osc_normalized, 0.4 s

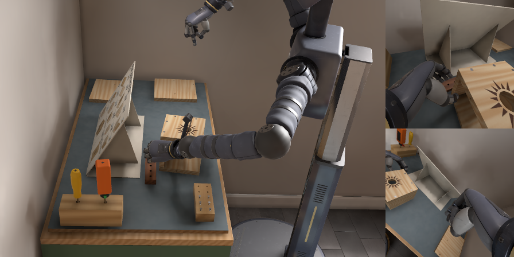R 480 -13 397, 0 0 -100, 82 57 0, 0, tips 21 44 80, 17 48 124, 6 44 74, -10 40 66, -22 38 60. L 476 337 117, 13 -65 -74, -98 -20 0, 45, tips 15 -17 124, 21 -76 125, 4 -77 125, -12 -77 122, -27 -79 109. Base. Camera 63 1581 1093, 20 -81 -55, -95 -29 8

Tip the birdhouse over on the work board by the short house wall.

[0.000, 0.000, 0.000, 0.000, 0.000, 0.000, 1.00, 0.000, 0.000, 0.000, 0.000, 0.000, 0.000, 0.000, 0.000, 0.000, 0.000, 0.000, 0.000, 0.000, 0.000, 0.000, 0.030, -0.136, -0.159, 0.000, 0.000, 0.000, 0.06, 0.000, 0.000, 0.000, 0.000, 0.000, 0.000, 0.000, 0.000, 0.000, 0.000, 0.000, 0.000, 0.000, 0.000, 0.000, 0.000, 0.000, 0.000]
